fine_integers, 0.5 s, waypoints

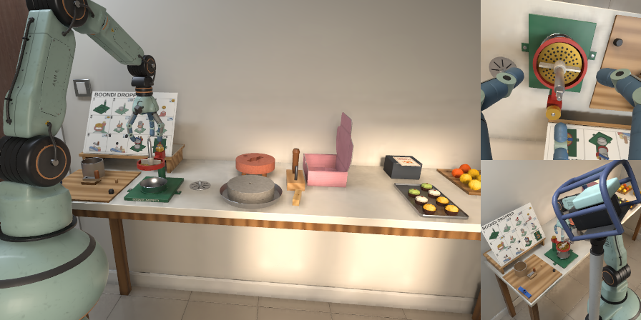R 440 -13 228, 0 0 -100, 22 97 0, 90, tips 0 -54 147, 46 26 147, -45 26 147. Base. Camera -555 -659 525, 91 26 -33, 28 -96 0
44009,-1262,22777,3532,31212,69,9031,0,-5446,14699,4569,2638,14721,-4534,2595,14731,0,0,0

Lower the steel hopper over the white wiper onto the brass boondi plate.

45622,7955,23717,1349,31403,58,10824,0,-6222,14641,5409,3128,14642,-5373,3055,14664,0,6,-1
